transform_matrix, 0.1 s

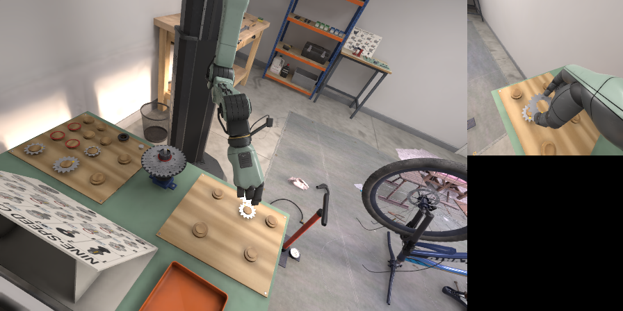R 632 -97 120, 6 29 -95, 97 -25 -2, 32, tips 20 21 149, 19 91 150, 8 53 82, -13 50 73. Base. Camera 900 -448 637, -56 48 -68, 43 87 26
matrix: 0.245 0.968 0.061 0.632 0.922 -0.252 0.293 -0.097 0.299 -0.016 -0.954 0.120; gripper: 0.032; thumb: 0.020 0.021 0.149; index: 0.019 0.091 0.150; middle: 0.008 0.053 0.082; ring: -0.013 0.050 0.073
base: 0.000 0.000 0.000

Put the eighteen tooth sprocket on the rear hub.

matrix: 0.375 0.924 0.075 0.602 0.878 -0.380 0.293 -0.131 0.299 -0.044 -0.953 0.140; gripper: 0.017; thumb: 0.020 0.026 0.148; index: 0.020 0.086 0.149
